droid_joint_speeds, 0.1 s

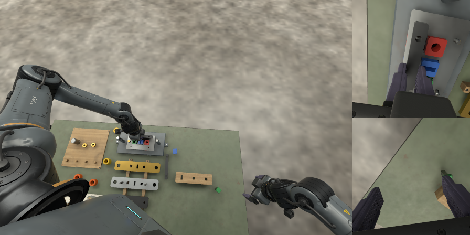R joints 85 58 -120 117 -59 -17 65, 350 -300 212, 0 0 -100, -98 18 0, 94. L joints 56 63 -114 108 -39 -29 64, 258 337 78, 0 0 -100, -87 -50 0, 18. Torso joints 612. Base. Camera 206 31 940, 30 20 -93, 56 -83 0

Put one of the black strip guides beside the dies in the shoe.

[0.00, 0.00, 0.00, 0.00, 0.00, 0.00, 0.00, 0.00, 0.05, -0.07, -0.18, -0.09, 0.21, 0.04, -0.04, 1.00, 0.000, 0.000, 0.000, 0.00]
